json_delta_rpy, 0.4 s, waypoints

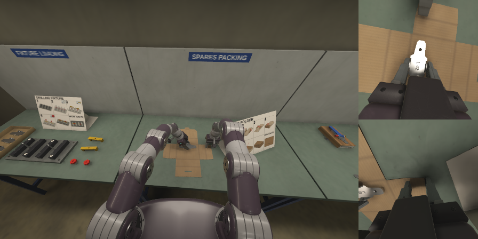R 568 -237 875, -1 8 -100, 0 -100 -8, 40. L 566 -62 886, -3 -50 -87, -100 4 1, 46. Base. Camera 27 -1 1696, 72 1 -70, 1 -100 0

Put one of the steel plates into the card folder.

{"right": {"position": {"x": -0.2, "y": 0.0, "z": -0.2}}, "left": {"position": {"x": 0.3, "y": 0.2, "z": -4.1}, "rotation": {"roll": 0.2, "pitch": 0.1, "yaw": 0.0}, "grip": 0.63}, "base": {"forward": 0.1, "left": 0.1, "turn_left": 0.0}}
